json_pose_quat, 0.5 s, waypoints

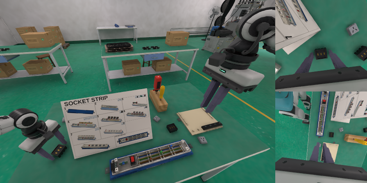R 350 -340 1108, 0 0 -100, 100 0 0, 16. L 477 326 827, 0 0 -100, -89 45 0, 69. Base. Camera 154 -21 1387, 77 -19 -61, -24 -97 0
{"right": {"position": [0.350, -0.340, 1.108], "rotation": [0.001, 0.707, 0.707, 0.001], "gripper": 0.016}, "left": {"position": [0.477, 0.326, 0.827], "rotation": [0.001, 0.525, -0.851, -0.001], "gripper": 0.069}, "base": [0.000, 0.000, 0.000]}

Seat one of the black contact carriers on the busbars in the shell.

{"left": {"rotation": [0.001, 0.527, -0.850, -0.001], "gripper": 0.029}}
